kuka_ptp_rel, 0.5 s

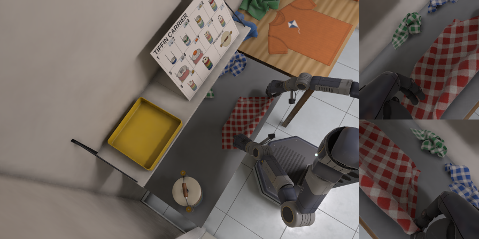R joints -15 -15 7 83 10 -32 -13, 378 -148 30, 0 0 -100, 97 26 0, 0, tips 13 39 125, 21 47 125, 8 50 125, -10 43 56, -22 42 51. L joints 93 38 -138 89 1 -29 41, 375 190 52, 0 0 -100, -97 26 0, 38, tips 15 -21 124, 24 -73 126, 6 -73 125, -10 -40 66, -22 -39 60. Torso joints 793. Base. Camera 296 580 1484, 29 -21 -93, -82 -56 -13

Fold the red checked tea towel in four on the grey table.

R: PTP_REL {A1 0.00, A2 0.02, A3 0.01, A4 -0.06, A5 0.02, A6 0.04, A7 -0.02}
L: PTP_REL {A1 -7.08, A2 16.90, A3 2.71, A4 5.41, A5 15.81, A6 5.12, A7 -2.92}
L: GRIP(40.7)
L: SET_thumb({thumb_x 0.0, thumb_y 1.2, thumb_z 0.0})
L: SET_middle({middle_x 0.0, middle_y -1.1, middle_z 0.1})
